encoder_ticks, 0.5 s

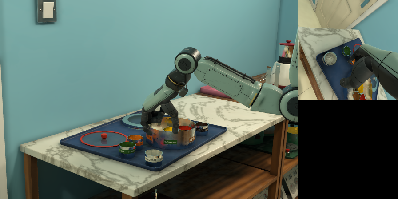R joints -28 -2 115 -11 -85 -11, 482 174 105, 0 -31 -95, 84 51 -17, 44, tips 19 13 148, 20 99 150, 8 53 90, -14 48 80. Torso joints 762. Base. Camera -486 1218 566, 68 -69 -24, -71 -71 3
1725,2024,3361,1923,1085,1922,44,19,13,148,20,99,150,8,53,90,-14,48,80,762,0,0,2048

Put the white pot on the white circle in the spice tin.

1642,2031,3324,1946,1117,1895,44,20,13,148,20,99,150,8,53,90,-14,49,79,762,0,0,2048
